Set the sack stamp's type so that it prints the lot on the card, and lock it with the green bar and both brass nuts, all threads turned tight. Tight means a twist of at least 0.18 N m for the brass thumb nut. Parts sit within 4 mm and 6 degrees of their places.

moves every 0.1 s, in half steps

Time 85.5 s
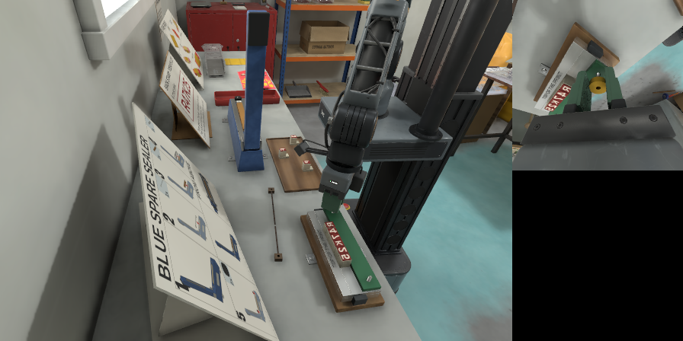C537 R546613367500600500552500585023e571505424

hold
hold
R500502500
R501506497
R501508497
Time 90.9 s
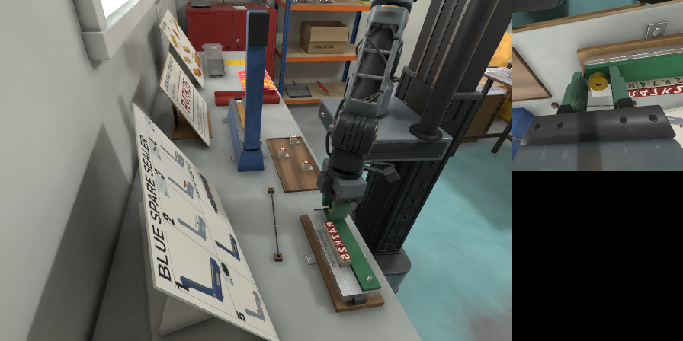C537 R547616366500600500520500402034e571507422

R500500500500390500500
R500500500500388500500
R500500500500388500500
R500500500499386503500
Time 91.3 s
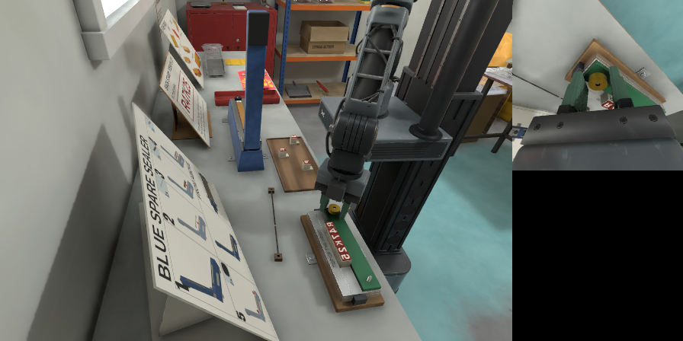C537 R547616366500600500591499459034e571507422

R500500500499388503500
R500500500500390500500
R500500500500390500500
R498500501501388502500
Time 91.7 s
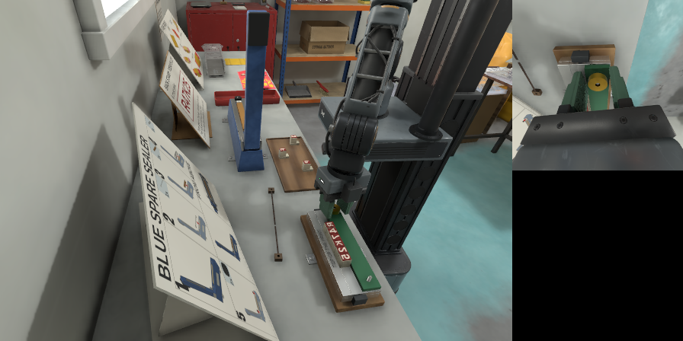C537 R547616366500600500591500541034e571507422

R501498502499388503500
R500500500500386500500
R500500500500388500500
R500500500499388503500
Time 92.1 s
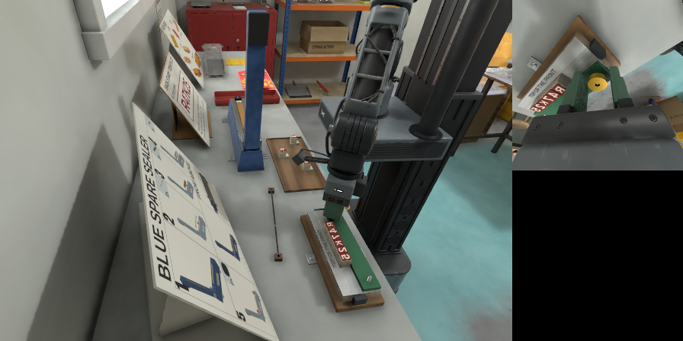C537 R547616366500600500529500596034e571507422

R501500502499390503500
R500500500500390500500
R499500498500396500466
R500500500500436500500
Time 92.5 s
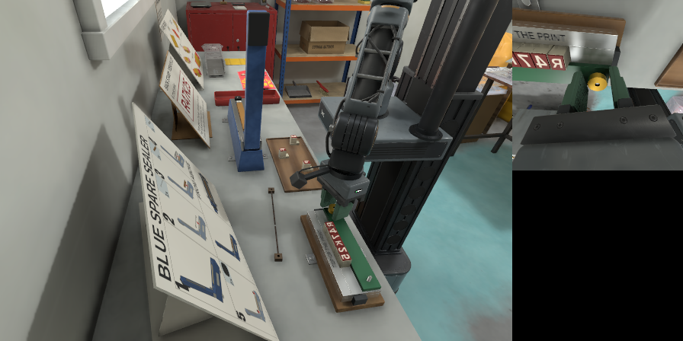C537 R547616366500600500450500587034e571507422

R501500502500476500500
hold
hold
hold
